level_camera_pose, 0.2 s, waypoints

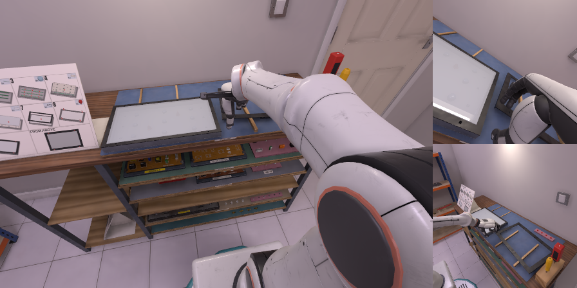R 46 470 606, -2 99 13, -7 -13 99, 64, tips 21 24 177, 33 109 178, 9 108 178, -14 57 93, -30 56 84. Base. Head -11 46. Camera 538, 0 72 70, 100 0 0
R512617402498599513493487599064t500500500i500500500m500500500r500500500l500500500 B500500500 E500500

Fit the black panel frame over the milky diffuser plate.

R523618405499599512493488599053t500508499i500496499m500495499r500501497l500500497
